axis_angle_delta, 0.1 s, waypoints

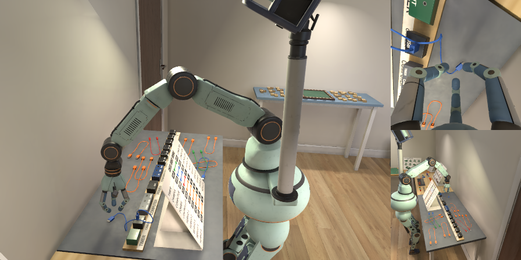R 557 177 85, 2 7 -100, 99 -12 1, 32, tips 0 -24 147, 21 12 147, -21 12 147. Base. Camera 191 1072 843, 6 -91 -41, -100 -8 4

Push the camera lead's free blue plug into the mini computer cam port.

position: 1.1 0.0 -3.9; rotation: 0.01 -0.10 0.99 15.2; thumb: 0.0 0.1 0.0; index: 0.0 0.0 0.0; middle: 0.0 0.0 0.0
base: 0.0 0.0 0.0
